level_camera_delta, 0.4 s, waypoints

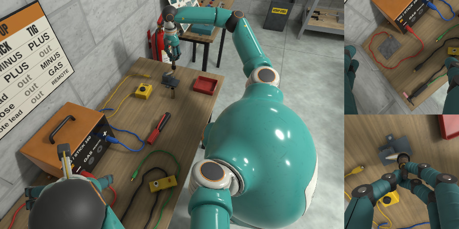R -23 658 924, 1 100 1, 74 0 -67, 0, tips 0 -5 145, 12 13 147, -12 1 144. L -222 417 149, -45 80 41, 88 31 36, 126, tips 0 75 145, 12 -74 147, -12 -74 147. Base. Camera 840, -3 78 63, 100 3 0

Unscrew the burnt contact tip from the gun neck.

R504500496499393500500t500518490i500482492m500492496 L500500500 B500500500
